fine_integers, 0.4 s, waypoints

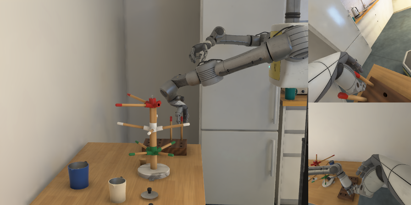R 465 -401 488, 5 64 -77, 100 -9 -1, 30, tips 15 28 134, 25 73 136, 7 74 135, -11 43 72. L 559 -246 147, 0 0 -100, 50 86 0, 30, tips 15 -27 134, 26 -74 136, 7 -73 136, -11 -43 71. Base. Camera 509 1682 647, 10 -98 -19, -99 -10 -2
46503,-40064,48797,-19037,-17417,-6891,2990,1482,2769,13387,2549,7347,13552,734,7411,13533,-1058,4301,7160,55939,-24580,14712,-8172,-30305,22,2972,1479,-2747,13390,2575,-7354,13561,695,-7323,13555,-1100,-4332,7125,0,0,0

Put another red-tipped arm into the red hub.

46502,-40060,48797,-19046,-17424,-6881,2990,1482,2769,13387,2549,7347,13552,734,7411,13533,-1058,4301,7160,56009,-24562,14672,-8169,-30303,25,2221,1579,-3147,13490,2576,-6754,13561,695,-6723,13555,-1101,-4288,7047,5,3,3
